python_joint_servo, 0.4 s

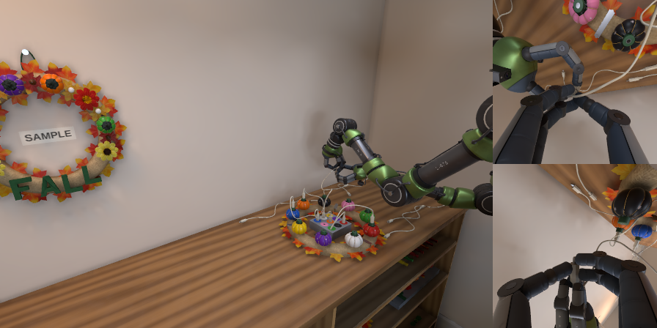R joints -27 10 90 -79 -21 -38, 691 81 173, 73 66 -20, -68 64 -37, 4, tips 0 -12 128, 12 9 130, -12 11 129. L joints -9 35 93 -11 -100 -112, 687 86 208, 14 -47 -87, 58 75 -32, 0, tips 0 6 143, 12 -9 146, -12 0 144. Torso joints 612. Base. Camera -89 1071 630, 81 -50 -31, -53 -85 -3
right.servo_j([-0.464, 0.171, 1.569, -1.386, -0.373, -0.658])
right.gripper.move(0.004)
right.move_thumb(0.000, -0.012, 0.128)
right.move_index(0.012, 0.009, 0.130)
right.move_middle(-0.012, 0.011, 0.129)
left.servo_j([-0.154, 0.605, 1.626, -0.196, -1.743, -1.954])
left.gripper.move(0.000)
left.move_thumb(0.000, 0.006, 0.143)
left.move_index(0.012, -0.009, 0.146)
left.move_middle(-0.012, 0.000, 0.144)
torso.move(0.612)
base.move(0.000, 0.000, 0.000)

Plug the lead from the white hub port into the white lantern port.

right.servo_j([-0.465, 0.174, 1.565, -1.390, -0.373, -0.653])
right.gripper.move(0.000)
right.move_thumb(0.000, -0.005, 0.124)
right.move_index(0.012, 0.003, 0.127)
right.move_middle(-0.012, 0.002, 0.124)
left.servo_j([-0.155, 0.607, 1.623, -0.193, -1.744, -1.953])
left.gripper.move(0.018)
left.move_thumb(0.000, 0.019, 0.146)
left.move_index(0.012, -0.017, 0.147)
left.move_middle(-0.012, -0.016, 0.147)
